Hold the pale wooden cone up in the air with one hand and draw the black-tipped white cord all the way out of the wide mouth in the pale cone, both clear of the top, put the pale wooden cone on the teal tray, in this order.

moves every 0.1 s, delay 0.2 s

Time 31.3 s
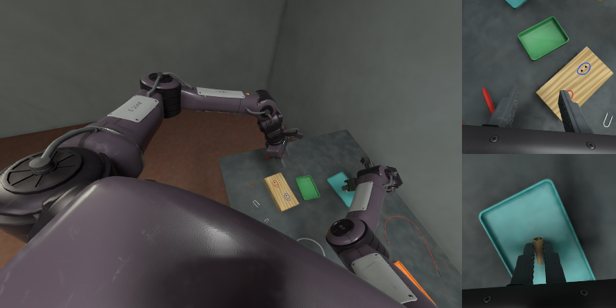C560 R638689316499599517600500508012e573607253 L560654333545587480459500409050e458571332

hold
hold
hold
R499495498
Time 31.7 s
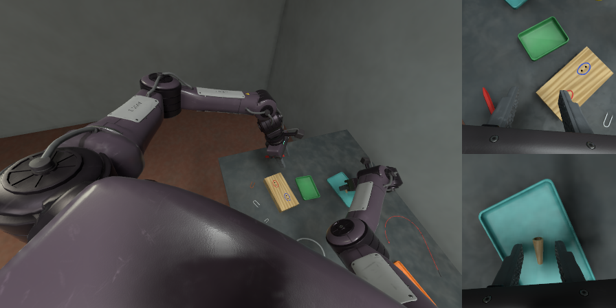C560 R638689316499599517600500508040e573607253 L560654333545587480459500409050e458571332

R499487498
R499477497
R499468496
R499463496
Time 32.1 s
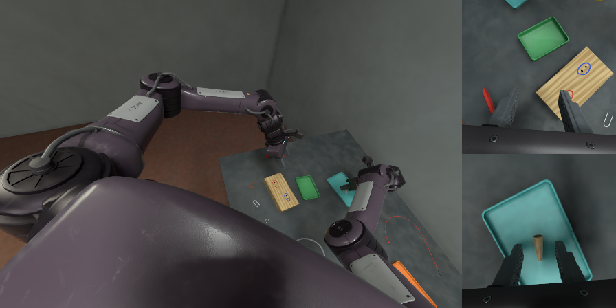C560 R638685315499599517600500508040e573608252 L560654333545587480459500409050e458571332

R500461496
R500466496
R500475496
R499484498
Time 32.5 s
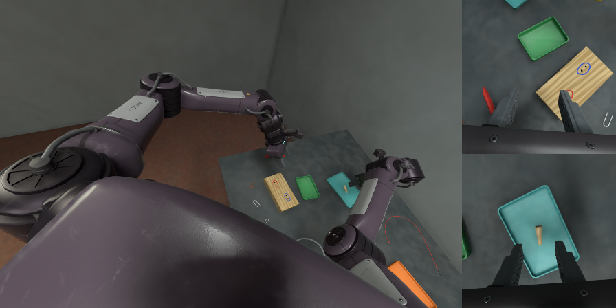C560 R638670314499599517600500508040e572610249 L560654333545587480459500409050e458571332

hold
R499498499
hold
hold
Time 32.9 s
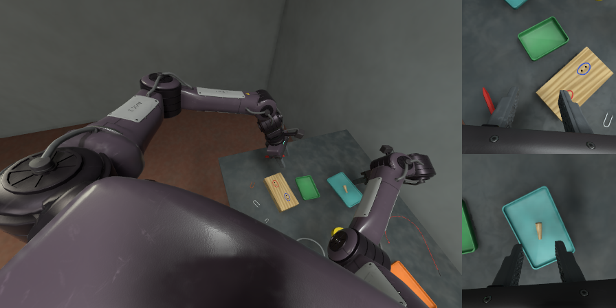C560 R638664314499599517600500508040e574611247 L560654333545587480459500409050e458571332

hold
hold
hold
hold
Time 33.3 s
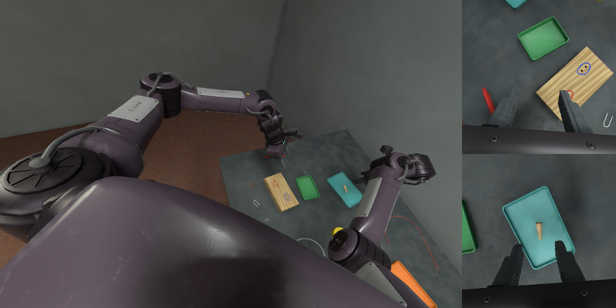C560 R638664313499599517600500508040e574611247 L560654333545587480459500409050e458571332

hold
hold
hold
hold
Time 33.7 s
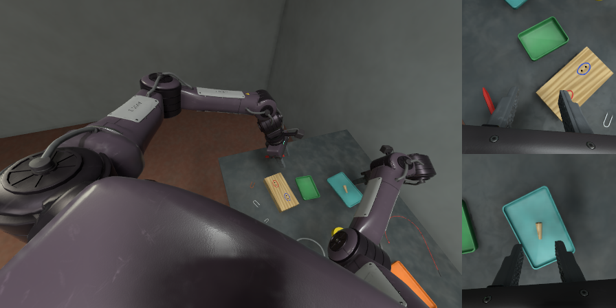C560 R638664313499599517600500508040e574611247 L560654333545587480459500409050e458571332

done
